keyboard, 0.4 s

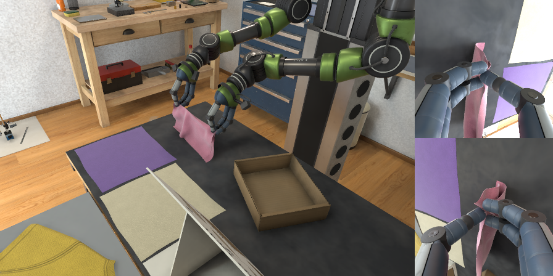R -98 517 947, -30 90 -31, 62 43 65, 0, tips 0 -6 142, 12 7 144, -12 7 144. L 29 517 781, -34 90 -27, -72 -43 -55, 0, tips 0 4 141, 12 -4 144, -12 -6 144. Base. Camera 617, 1 58 82, 100 -1 0

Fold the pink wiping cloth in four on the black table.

R> d20 f23 w15 i2 l2 L> d19 f23 w14 i2 l2
